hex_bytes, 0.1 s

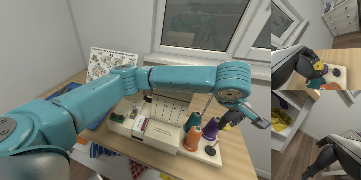R 441 663 -140, 0 100 0, 68 0 74, 96, tips 15 -12 123, 21 106 124, 4 106 125. L 314 334 246, 0 100 -1, -91 0 -42, 31, tips 14 -22 124, 24 -68 125, 6 -69 125. Base. Head 43 37. Camera 1341, 0 60 80, 100 0 0

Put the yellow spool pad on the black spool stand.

80080080080080080000080080080080080080080080080082C7F58D67FD7FC816D40800800800800800800800800800800800800800800
